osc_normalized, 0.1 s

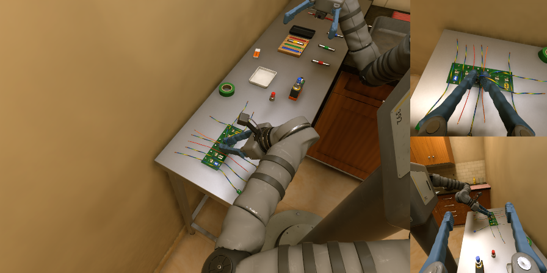R 318 -348 1137, 27 96 -7, 96 -27 5, 124. L 472 -23 899, 71 -17 -68, -23 -97 0, 9. Camera 364 403 1539, 23 -55 -80, -94 -33 -4

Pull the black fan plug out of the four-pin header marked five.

[0.000, 0.000, 0.000, 0.000, 0.000, 0.000, -1.00, 0.021, -0.004, 0.003, 0.000, 0.000, 0.000, 0.92]
